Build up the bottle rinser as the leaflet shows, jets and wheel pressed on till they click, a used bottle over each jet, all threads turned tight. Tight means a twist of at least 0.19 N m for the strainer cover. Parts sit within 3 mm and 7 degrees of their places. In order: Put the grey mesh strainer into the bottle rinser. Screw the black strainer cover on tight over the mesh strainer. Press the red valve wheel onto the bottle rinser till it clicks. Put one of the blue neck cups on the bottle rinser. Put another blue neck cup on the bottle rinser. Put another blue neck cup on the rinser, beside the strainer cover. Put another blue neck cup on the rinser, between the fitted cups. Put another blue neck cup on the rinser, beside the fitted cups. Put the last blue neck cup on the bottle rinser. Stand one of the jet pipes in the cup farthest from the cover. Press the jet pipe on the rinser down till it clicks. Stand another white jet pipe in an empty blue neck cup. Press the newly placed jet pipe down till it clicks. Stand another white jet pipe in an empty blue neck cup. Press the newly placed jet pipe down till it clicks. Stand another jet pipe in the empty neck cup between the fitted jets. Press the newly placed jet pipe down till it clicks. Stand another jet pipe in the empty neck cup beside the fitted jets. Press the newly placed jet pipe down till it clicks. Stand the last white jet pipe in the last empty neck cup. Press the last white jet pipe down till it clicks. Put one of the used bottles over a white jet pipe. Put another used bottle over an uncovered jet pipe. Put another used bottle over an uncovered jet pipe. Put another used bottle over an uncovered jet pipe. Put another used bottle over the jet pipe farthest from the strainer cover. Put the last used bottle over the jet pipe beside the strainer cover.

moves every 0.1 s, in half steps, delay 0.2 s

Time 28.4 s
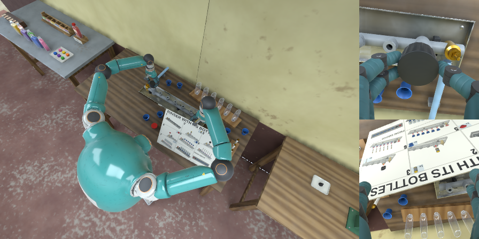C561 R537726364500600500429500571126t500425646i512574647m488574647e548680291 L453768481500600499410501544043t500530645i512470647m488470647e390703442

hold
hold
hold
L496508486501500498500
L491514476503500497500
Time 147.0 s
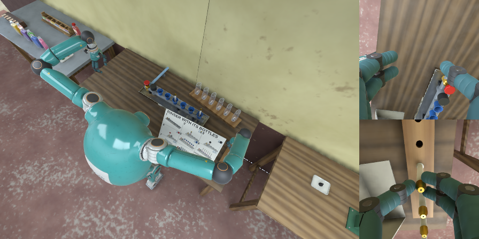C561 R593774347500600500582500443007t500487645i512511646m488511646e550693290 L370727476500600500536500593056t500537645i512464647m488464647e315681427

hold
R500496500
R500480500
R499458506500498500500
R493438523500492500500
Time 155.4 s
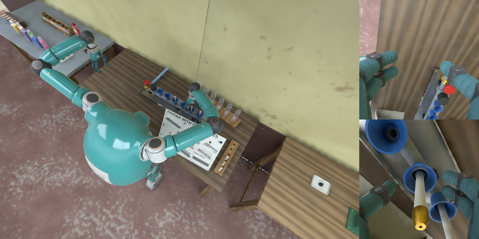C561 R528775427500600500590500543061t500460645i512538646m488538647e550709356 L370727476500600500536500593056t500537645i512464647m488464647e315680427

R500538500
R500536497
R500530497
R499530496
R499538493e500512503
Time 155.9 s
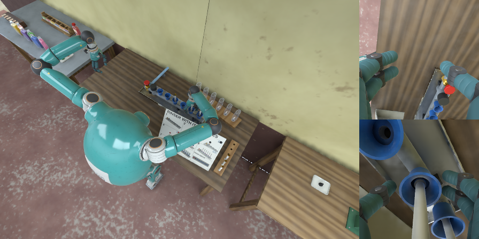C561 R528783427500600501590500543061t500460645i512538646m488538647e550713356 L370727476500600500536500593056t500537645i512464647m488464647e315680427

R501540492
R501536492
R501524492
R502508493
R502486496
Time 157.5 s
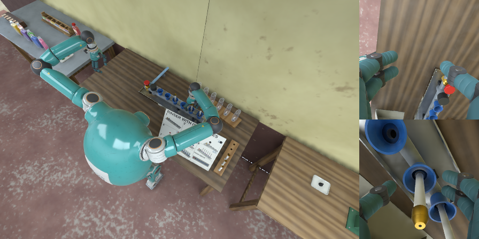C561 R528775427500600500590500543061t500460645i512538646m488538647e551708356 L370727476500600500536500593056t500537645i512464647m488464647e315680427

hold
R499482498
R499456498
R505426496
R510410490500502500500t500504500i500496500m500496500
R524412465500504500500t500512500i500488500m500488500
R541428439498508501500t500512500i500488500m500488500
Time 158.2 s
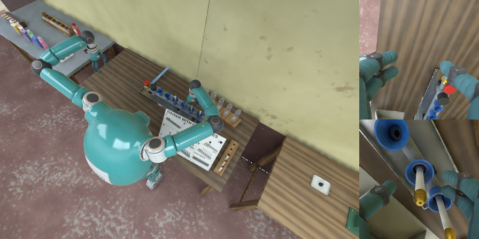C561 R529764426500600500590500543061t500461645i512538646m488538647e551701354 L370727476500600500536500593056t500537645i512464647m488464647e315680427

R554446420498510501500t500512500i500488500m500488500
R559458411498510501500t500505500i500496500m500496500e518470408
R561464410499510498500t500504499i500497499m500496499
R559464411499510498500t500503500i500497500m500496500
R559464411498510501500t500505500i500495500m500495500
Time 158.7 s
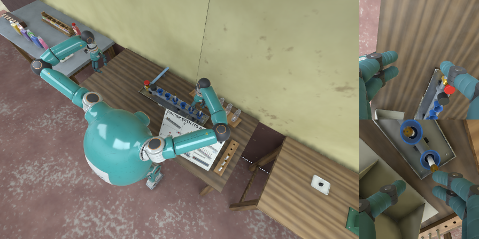C561 R541747407500600500593500535034t500475645i512525647m488525647e556692332 L370727476500600500536500593056t500537645i512464647m488464647e315680427

R559466411498510501500m500495500
R559466411500510500500t500501500i500499500m500499500
R560464412500510500500t500504499i500497499m500496499
R559462411498510501500t500501500i500499500m500499500
R561466410497510500500t500504499i500497499m500496499
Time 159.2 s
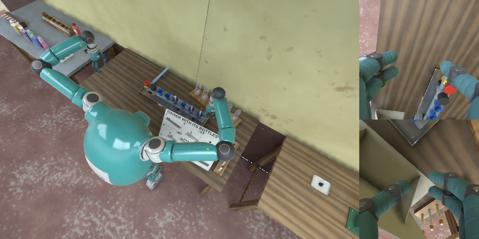C561 R557737383500600501596500527024t500479645i512521646m488520647e554688307 L370727476500600500536500593056t500537645i512464647m488464647e315680427

R561470410499510498500t500506498i500495499m500495498
R561472410499510498500t500499501i500500501m500501501
R562482408500510500500i500501501m500502501
R564498407500510500500m500503501
R559520411499510498500
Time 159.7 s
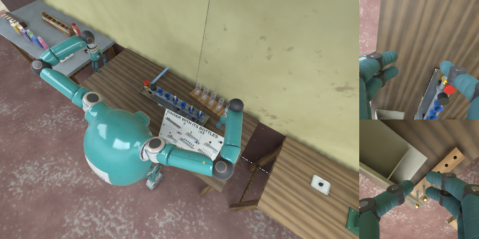C561 R573729359500600500598500517017t500483645i512518646m488517646e547685289 L370727476500600500536500593056t500537645i512464647m488464647e315680427

R551544420497508500500t500499500
R539574440499506498500
R525596461499504498500
R514606479500502500500
R508602488500502500500
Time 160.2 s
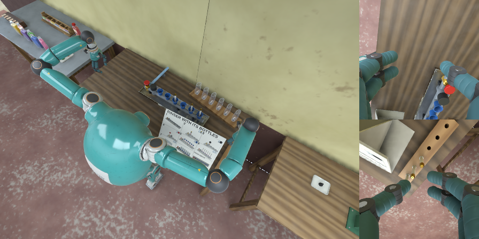C561 R586741339500600500600500510022t500480646i512519647m488519646e541684279 L370727476500600500536500593056t500537645i512464647m488464647e315680427

R503582495
R499558498
R498530501
R498510501
hold
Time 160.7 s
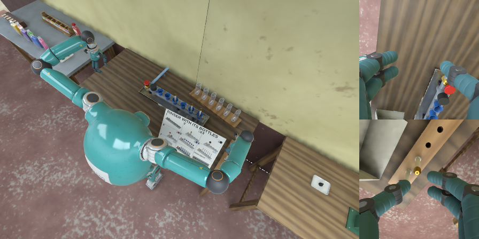C561 R588762337500600499600501509022t500480646i512519647m488519646e543686280 L370727476500600500536500593056t500537645i512464647m488464647e315680427

hold
hold
hold
R501498502
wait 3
R497512500
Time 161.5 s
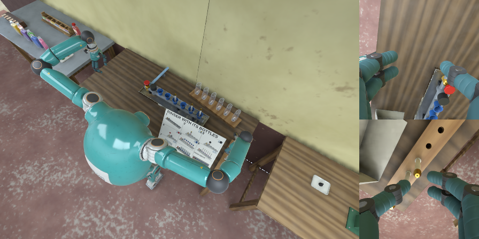C561 R588762337500600500600500509022t500480646i512519647m488519646e543686280 L370727476500600500536500593056t500537645i512464647m488464647e315680427

R493526498
R492538496
R493542498502500499500t500505500i500496500m500496500
R496540498i500495500m500495500
R500532500t500505500i500495500
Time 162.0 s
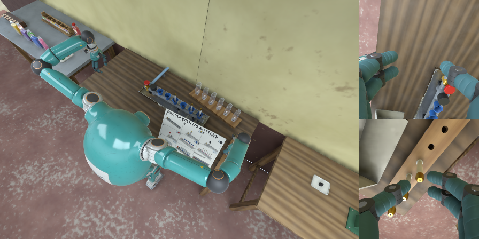C561 R587769337500600500600500509021t500481646i512518647m488518646e543687281 L370727476500600500536500593056t500537645i512464647m488464647e315680427

R500520500t500505500i500495500m500495500
Rt500505500i500495500m500495500
Rt500502500i500499500m500499500
Rt500502499i500498499m500498499
Rt500503499i500498499m500498499
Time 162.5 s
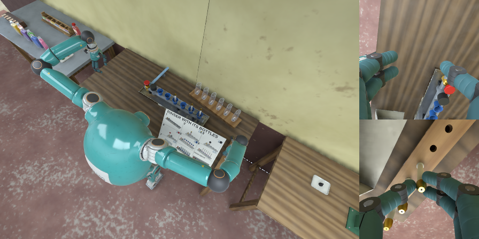C561 R586774337500600500600500509007t500488646i512512647m488512647e544688281 L370727476500600500536500593056t500537645i512464647m488464647e315680427

hold
hold
R500480500
R500456500
R500428500
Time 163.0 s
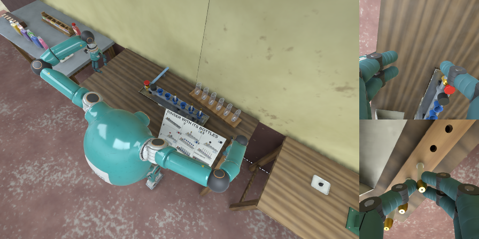C561 R587773337500600500600500509006t500489645i512511646m488512646e544687281 L370727476500600500536500593056t500537645i512464647m488464647e315680427

R500408503
R500398510
R499396518
R498400532500498500500
R495408551498496501500
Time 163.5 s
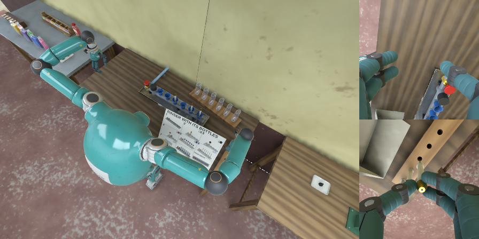C561 R586749338501600501600499509006t500489645i512511646m488512646e541684279 L370727476500600500536500593056t500537645i512464647m488464647e315680427

R487432573498494501500
R476460591500492500500
R463488597500492500500
R452504596500492500500e529514561
R441512592500492500500e522510559
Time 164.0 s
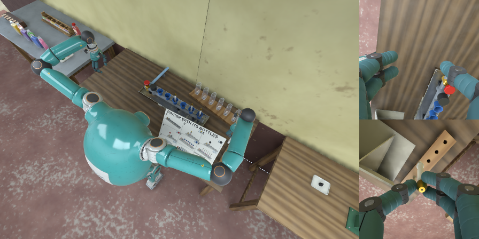C561 R581733358500600500599500515006t500489645i512511646m488512646e549688292 L370727476500600500536500593056t500537645i512464647m488464647e315680427

R433512585500492500500e520506556
R425516579500492500500
R421512574503490500500
R417514570501490502500
R415512566501492502500
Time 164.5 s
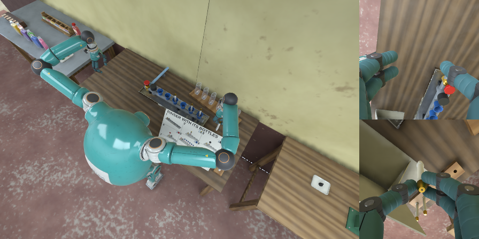C561 R563737380501600500597499523006t500489645i512511646m488512646e554690307 L370727476500600500536500593056t500537645i512464647m488464647e315681427

R412514566500492500500
R414514565500492500500
R415512566501492502500e499502578
R416512568501492502500
R419514571500490500500
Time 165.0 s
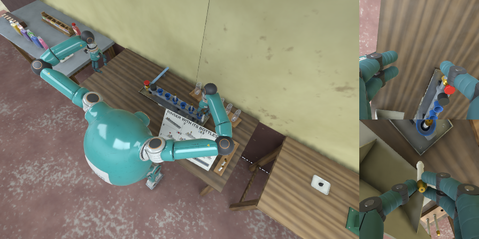C561 R540740398501600500595499530006t500489645i512511646m488512646e556693326 L370727476500600500536500593056t500537645i512464647m488464647e315681427

R422516576500490500500
R430512582501492502500
R438512586501492502500
R447512590500492500500
R458514588500492500500
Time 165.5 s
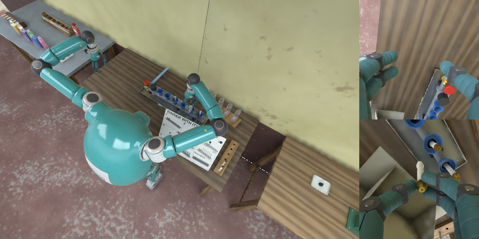C561 R520744419500600500593500538006t500489645i512511646m488512646e551696352 L370727476500600500536500593056t500537645i512464647m488464647e315680427

R473516571
R485516548502496499500
R495514525
R499512508
R500506500501500502500
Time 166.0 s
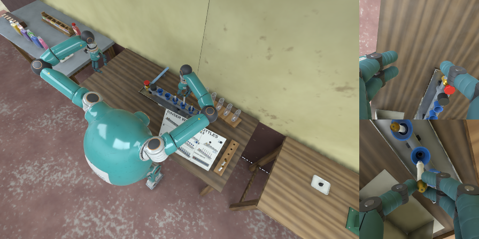C561 R513747436501600500591500542006t500489645i512511646m488512646e543698368 L370727476500600500536500593056t500537645i512464647m488464647e315680427

hold
R500500500
hold
hold
hold
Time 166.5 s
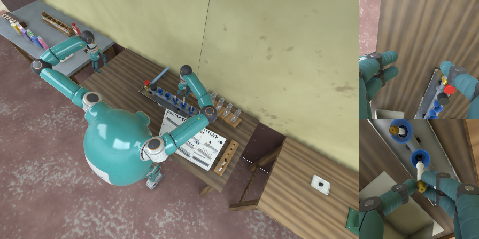C561 R513748436500600500591500542006t500489645i512511646m488512646e543699368 L370727476500600500536500593056t500537645i512464647m488464647e315680427

R498518504500500497500
R495534509
R496538508
R500530503
R500524500
R500518500
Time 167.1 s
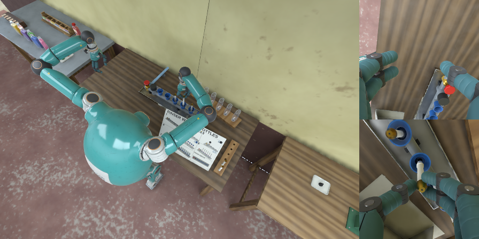C561 R513755437501600500591499542006t500489645i512511646m488512646e542702369 L370727476500600500536500593056t500537645i512464647m488464647e315680427

R500518500
R500524500
R500522500
R500516500
R500508500
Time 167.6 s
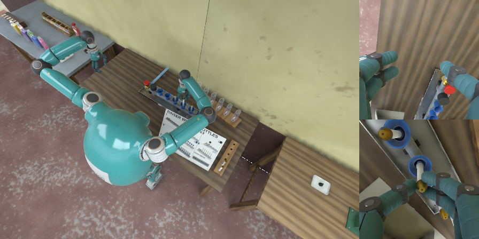C561 R512761437501600500591499542006t500489645i512511646m488512646e543705369 L370727476500600500536500593056t500537645i512464647m488464647e315680427

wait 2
R500502500t500501500i500499500m500499500
R500504500t500500499i500499500m500499500
R500506500t500498500i500502500m500502500
R500506500t500497500i500503500m500503500
R502508499t500496500i500505500m500505500
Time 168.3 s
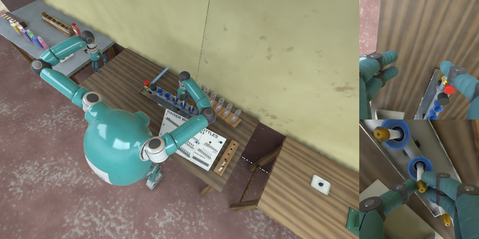C561 R512762437501600500591499542006t500488645i512511646m488512646e543706369 L370727476500600500536500593056t500537645i512464647m488464647e315680427

R503510500500500503500t500491500i500509500m500508500
R503512500t500484500i500516500m500516500
R500512500t500478500i500522500m500522500
R500514500t500482500i500518500
R500516500
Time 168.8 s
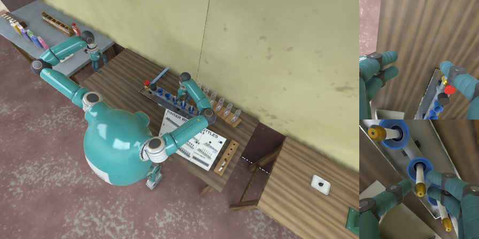C561 R513765437500600500591500542031t500475646i512523646m488524647e543708369 L370727476500600500536500593056t500537645i512464647m488464647e315680427

R501518502t500495500i500505500
R501520502
R500520500e500502500
R500520500
R503518500
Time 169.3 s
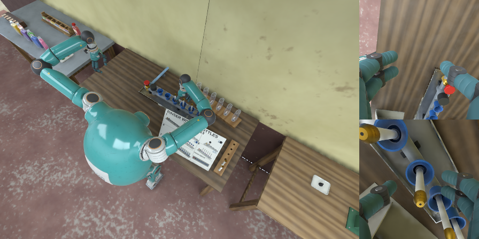C561 R513770437500600500591500542060t500461646i512538646m488538646e543710369 L370727476500600500536500593056t500537645i512464647m488464647e315680427

R502522499
R500522500
R500522500
R501530502
R500538500
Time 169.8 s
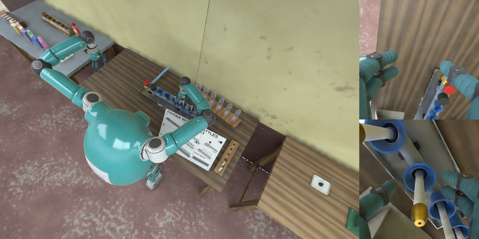C561 R513775437500600500591500542061t500461646i512538646m488538646e543712369 L370727476500600500536500593056t500537645i512464647m488464647e315680427

R500542497
R500538497
R502536496
R501538494
R502538493497500500500
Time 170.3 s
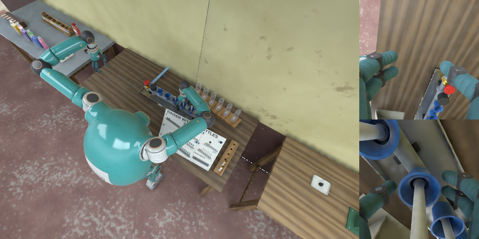C561 R513784438500600501591500542061t500461646i512538646m488538646e542716369 L370727476500600500536500593056t500537645i512464647m488464647e315680427

hold
R502524493
R502508493
R502484499
R501462502
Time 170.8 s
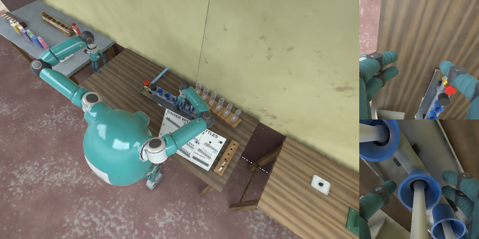C561 R513784437500600501591500542061t500461646i512538646m488538646e543717369 L369728476500600500536500593056t500537645i512464647m488464647e315681427

R500452503
R500460500
R498478501
hold
hold
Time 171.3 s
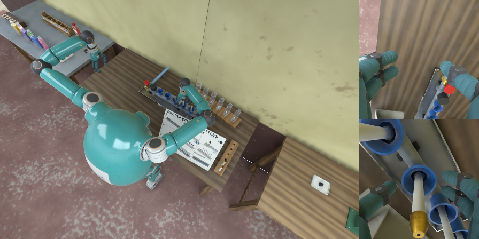C561 R513775437500600500591500542061t500461646i512538646m488538646e543712369 L370727476500600500536500593056t500537645i512464647m488464647e315680426

hold
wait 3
R500504500
hold
hold
hold
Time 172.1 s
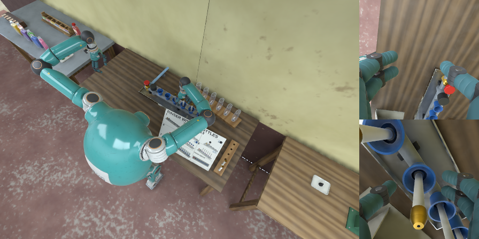C561 R513775438500600500591500542061t500461646i512538646m488538646e543712369 L370727476500600500536500593056t500537645i512464647m488464647e315680427

R500482500
R502458499
R502430499
R504416492t500504500i500496500m500496500
R519414469500504500500t500512500i500488500m500488500
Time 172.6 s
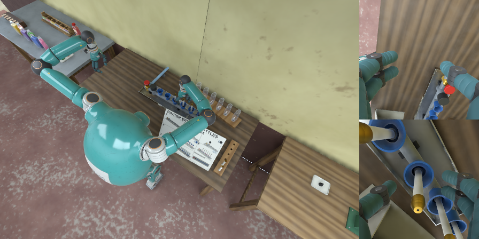C561 R513767437500600500591500542061t500461646i512538646m488538646e543708369 L370727476500600500536500593056t500537645i512464647m488464647e315680427

R534428444500508500500t500512500i500488500
R546444427500510500500t500512500i500488500m500488500
R551458417498512501500t500505500i500496500m500496500
R553466416498512501500t500505499i500497500m500497500
R553466416498512501500t500503500i500497500m500497500
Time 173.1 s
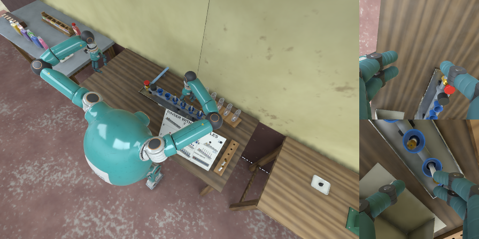C561 R523749422500600501593499536033t500475646i512525647m488525646e551698353 L370727476500600500536500593056t500537645i512464647m488464647e315680427

R553466413497512500500t500505500i500495500m500495500
R553466413499512498500i500495500e514472403
R553468413500512500500i500498500m500498500
R554466415498512501500t500506498i500496499m500496499
R554466415498512501500t500501500i500499500m500499500
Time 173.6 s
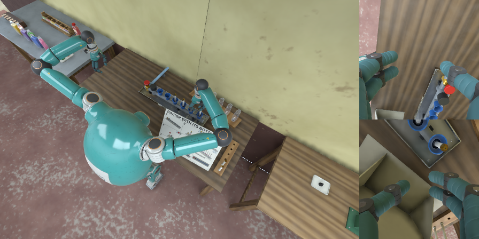C561 R537740399501600501597499525024t500480645i512520647m488520646e556692327 L370727476500600500536500593056t500537645i512464647m488464647e315680427

R554466415500512500500t500499500m500499500
R553468413500512500500
R553468413497512500500
R555474412497512500500
R555482412500512500500
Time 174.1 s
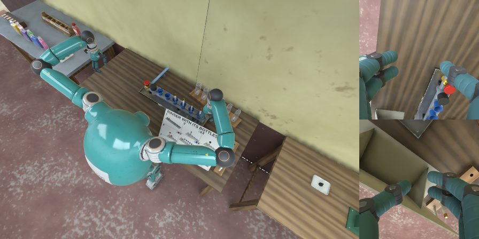C561 R551731376500600500599500514022t500480645i512519646m488519646e553688302 L370727476500600500536500593056t500537645i512464647m488464647e315680427

R556492411500512500500
R558498409499512498500
R556510411499512498500
R553524413500512500500
R548544420500510500500
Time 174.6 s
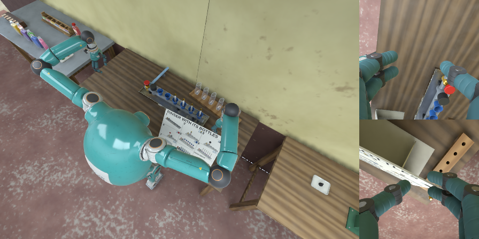C561 R566729352501600500600499503022t500480645i512519646m488519646e543683282 L370727476500600500536500593056t500537645i512464647m488464647e315680427

R544564428499510498500e470496463
R539576437499510498500
R534582444500508500500
R529584450500506500500
R524584460499504498500
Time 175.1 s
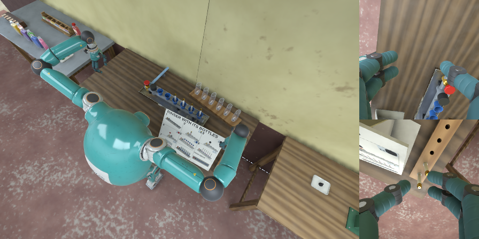C561 R578746333500600500600500494022t500480645i512519646m488519646e535682272 L370727476500600500536500593056t500537645i512464647m488464647e315681427

R515570477499504498500
R507552489
R502528496
hold
hold
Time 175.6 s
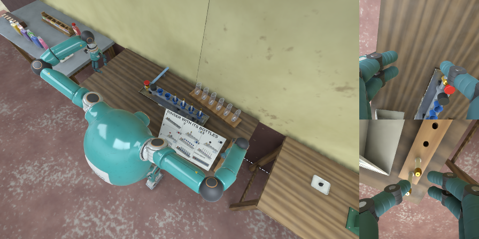C561 R581762327500600500600500491022t500480645i512519646m488519646e535682273 L370727476500600500536500593056t500537645i512464647m488464647e315681427

hold
hold
hold
R501498502
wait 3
R496512501
R493526501501500502500
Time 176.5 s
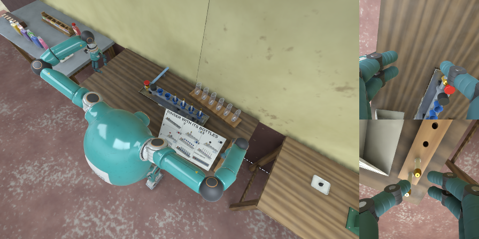C561 R581762327501600500600499491022t500480645i512519646m488519646e535682273 L370727476500600500536500593056t500537645i512464647m488464647e315681427

R492538499
R494544499t500503500i500496500m500497500
R497542500500498500500t500504500i500495500m500496500
R498534501t500504500i500495500m500496500
R500518500t500504500i500495500m500496500
